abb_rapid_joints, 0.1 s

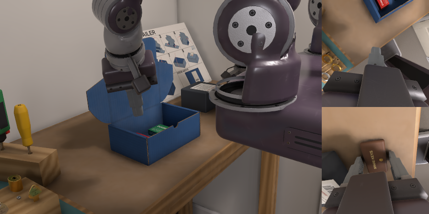R joints 29 56 11 104 25 5 36, 401 -367 868, 8 0 -100, -100 -1 -8, 63. L joints 24 -19 55 119 54 31 -112, 312 200 1058, 24 -34 -91, -65 -75 11, 0. Torso joints 812. Base. Camera -181 642 1300, 65 -68 -35, -73 -68 -5
T_ROB_R: MoveAbsJ [28.7,56.1,11.2,104.0,25.2,4.9,35.7], vmax, fine, tool0;
T_ROB_R: g_MoveTo 63.3;
T_ROB_L: MoveAbsJ [24.1,-18.9,55.5,118.9,53.7,30.6,-112.0], vmax, fine, tool0;
T_ROB_L: g_MoveTo 0.0;
Set_torso [812.4];
Set_base [0.0,0.0,0.0];

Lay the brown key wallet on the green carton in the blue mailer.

T_ROB_R: MoveAbsJ [28.7,56.3,10.9,104.2,24.8,4.9,36.1], vmax, fine, tool0;
T_ROB_R: g_MoveTo 60.3;
